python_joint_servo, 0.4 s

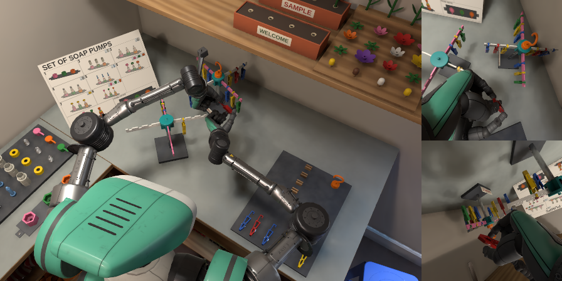R joints 95 35 -84 107 19 -57 -51, 664 -31 232, 98 -20 7, 20 76 -62, 9, tips 15 29 124, 16 63 126, 6 45 63, -10 43 57, -22 42 51. L joints 112 20 -77 73 76 -90 146, 661 10 279, 36 -66 -66, -22 -75 62, 0, tips 15 -37 124, 16 -58 125, 7 -45 62, -10 -43 56, -22 -42 51. Torso joints 177. Base. Camera -103 -246 1181, 54 20 -82, 35 -94 0
right.servo_j([1.656, 0.609, -1.471, 1.874, 0.337, -1.002, -0.893])
right.gripper.move(0.009)
right.move_thumb(0.015, 0.029, 0.124)
right.move_index(0.016, 0.063, 0.126)
right.move_middle(0.006, 0.045, 0.063)
right.move_ring(-0.010, 0.043, 0.057)
right.move_little(-0.022, 0.042, 0.051)
left.servo_j([1.948, 0.352, -1.340, 1.275, 1.334, -1.565, 2.540])
left.gripper.move(0.000)
left.move_thumb(0.015, -0.037, 0.124)
left.move_index(0.016, -0.058, 0.125)
left.move_middle(0.007, -0.045, 0.062)
left.move_ring(-0.010, -0.043, 0.056)
left.move_little(-0.022, -0.042, 0.051)
torso.move(0.177)
base.move(0.000, 0.000, 0.000)

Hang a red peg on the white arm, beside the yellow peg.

right.servo_j([1.650, 0.617, -1.471, 1.908, 0.325, -1.025, -0.881])
right.gripper.move(0.010)
right.move_index(0.015, 0.064, 0.126)
right.move_middle(0.006, 0.044, 0.069)
right.move_ring(-0.010, 0.042, 0.064)
right.move_little(-0.021, 0.040, 0.057)
left.move_thumb(0.016, -0.047, 0.121)
left.move_index(0.018, -0.048, 0.122)
left.move_ring(-0.010, -0.044, 0.055)
left.move_little(-0.022, -0.042, 0.050)
